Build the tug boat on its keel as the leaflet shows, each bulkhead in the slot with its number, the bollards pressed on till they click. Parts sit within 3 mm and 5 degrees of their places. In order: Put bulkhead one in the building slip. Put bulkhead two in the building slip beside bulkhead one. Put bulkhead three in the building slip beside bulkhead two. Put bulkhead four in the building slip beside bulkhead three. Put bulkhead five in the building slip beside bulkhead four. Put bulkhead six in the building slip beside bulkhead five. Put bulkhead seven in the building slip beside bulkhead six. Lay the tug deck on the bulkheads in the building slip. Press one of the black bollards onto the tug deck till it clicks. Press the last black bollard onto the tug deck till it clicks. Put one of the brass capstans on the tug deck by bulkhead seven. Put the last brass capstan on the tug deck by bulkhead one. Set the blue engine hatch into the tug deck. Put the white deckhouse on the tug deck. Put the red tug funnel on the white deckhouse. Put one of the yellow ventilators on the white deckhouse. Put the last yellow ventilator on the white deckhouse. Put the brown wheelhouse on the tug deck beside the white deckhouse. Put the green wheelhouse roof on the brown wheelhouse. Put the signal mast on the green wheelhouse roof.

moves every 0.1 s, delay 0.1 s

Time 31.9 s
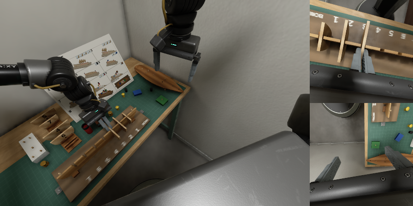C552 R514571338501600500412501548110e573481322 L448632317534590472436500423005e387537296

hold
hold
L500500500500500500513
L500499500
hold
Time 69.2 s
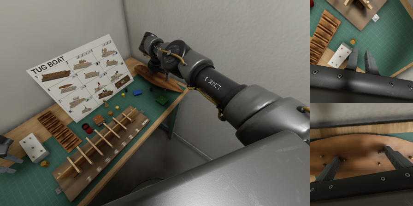C552 R508642417513597521586500449110e520561344 L389610275500600500480500402018e346522236

R500500500
R500500500500500500470
hold
hold
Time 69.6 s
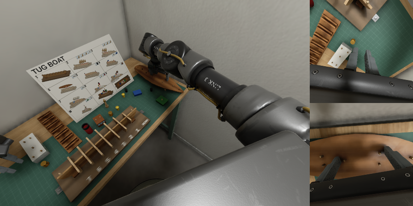C552 R508642417513597521586500449093e520562344 L389610275500600500480500402018e346522236

hold
hold
R500500500
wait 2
R500485500
R500469500
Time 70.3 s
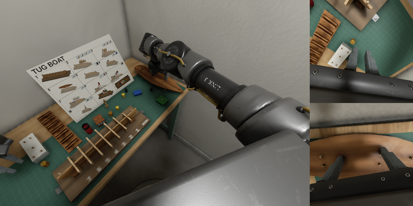C552 R508642417513597521586500449091e520560344 L389610275500600500480500402018e346522236

R500455498
R500452492500501499500
R499450484500502498500
R498450474500502498500e531447506
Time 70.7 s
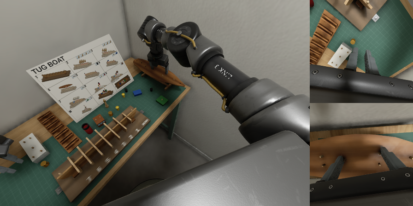C552 R507623415514597522586499448091e528543347 L389610275500600500480500402018e346522236

R497454465500502498500e529444501
R497458458500502497500e520445494
R493466453500499497500e512449489
R487473450499495497500e504454486
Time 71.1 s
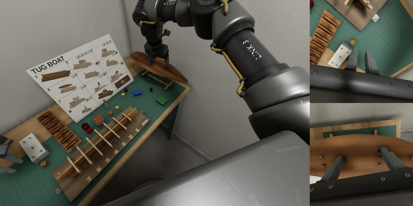C552 R505604400518596522584497446091e538519346 L389610275500600500480500402018e346522236

R480484449499488498500e501466487
R474495450499482499500e499479491
R469504452499477500500e497489494
R467508454498475501500e493494495
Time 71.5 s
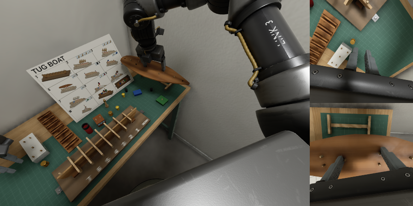C552 R496599379515595526593495465091e538509341 L389610275500600500480500402018e346522236

R466511454498474501500e489498496
R465511454499473501500e486499496
R465511454499473501500e483500495
R466511454498473501500e481502494
